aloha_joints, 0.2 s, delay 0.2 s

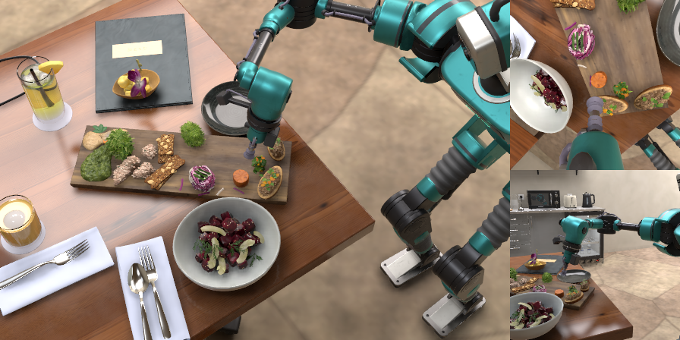R joints 124 58 -83 95 -101 83 -93, 523 -239 111, 32 0 -95, -72 -65 -24, 40. Torso joints 300. Camera 1016 516 1397, -31 -46 -83, -83 56 0
[2.163, 1.005, -1.446, 1.658, -1.754, 1.445, -1.624, 1.00, 0.300]

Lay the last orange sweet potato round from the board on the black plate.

[2.140, 0.958, -1.470, 1.569, -1.743, 1.482, -1.672, 1.00, 0.300]
